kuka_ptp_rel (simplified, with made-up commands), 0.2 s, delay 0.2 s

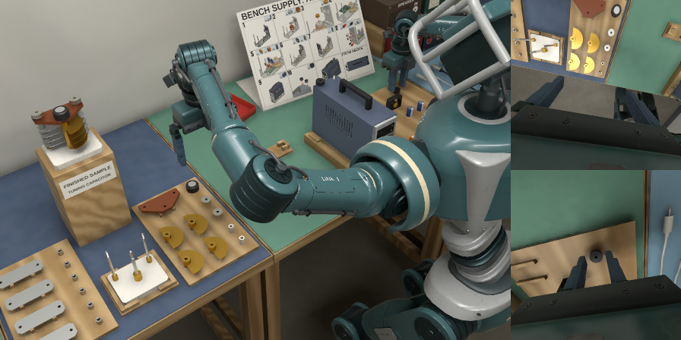R joints 90 52 -94 87 -90 86 -145, 514 -308 29, 0 0 -100, 0 -100 0, 35. L joints 5 118 13 99 121 -102 14, 344 446 272, 0 0 -100, 0 -100 0, 110. Torso joints 355. Base. Camera -458 839 1001, 63 -40 -67, -57 -82 -4

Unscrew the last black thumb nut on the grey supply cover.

R: PTP_REL {A1 2.29, A2 -1.07, A3 1.27, A4 0.55, A5 1.31, A6 2.95, A7 7.83}
L: PTP_REL {A1 0.07, A2 -0.02, A3 -0.02, A4 0.04, A5 0.00, A6 -0.03, A7 0.02}
